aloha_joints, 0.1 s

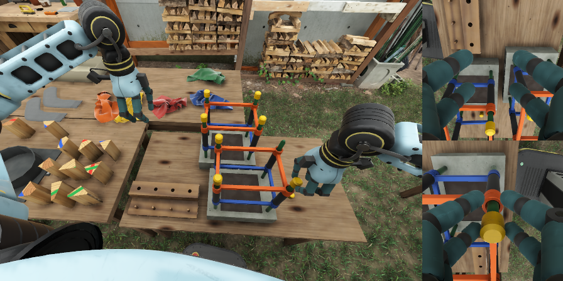R joints 85 65 -85 134 -91 92 60, 354 -199 375, 0 0 -100, -99 -15 0, 14, tips 19 -15 131, 19 15 131, -19 19 132, -19 -19 132. L joints 90 66 -73 111 -84 106 54, 434 290 467, 0 0 -100, 99 15 0, 36, tips 19 26 131, 19 -26 131, -19 -26 131, -19 26 131. Torso joints 816. Base. Camera 127 15 798, 59 12 -80, 20 -98 0
[1.571, 1.158, -1.277, 1.930, -1.467, 1.844, 0.939, 0.32, 0.019, 0.026, 0.131, 0.019, -0.026, 0.131, -0.019, -0.026, 0.131, -0.019, 0.026, 0.131, 1.488, 1.131, -1.480, 2.330, -1.590, 1.603, 1.046, 0.12, 0.019, -0.015, 0.131, 0.019, 0.015, 0.131, -0.019, 0.019, 0.132, -0.019, -0.019, 0.132, 0.816, 0.000, 0.000, 0.000]

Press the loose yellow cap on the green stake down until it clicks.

[1.571, 1.159, -1.277, 1.931, -1.467, 1.843, 0.939, 0.32, 0.019, 0.026, 0.131, 0.019, -0.026, 0.131, -0.019, -0.027, 0.131, -0.019, 0.026, 0.131, 1.476, 1.138, -1.488, 2.333, -1.606, 1.591, 1.041, 0.25, 0.019, -0.023, 0.131, 0.019, 0.024, 0.131, -0.019, 0.021, 0.130, -0.019, -0.020, 0.130, 0.816, 0.000, 0.000, 0.000]
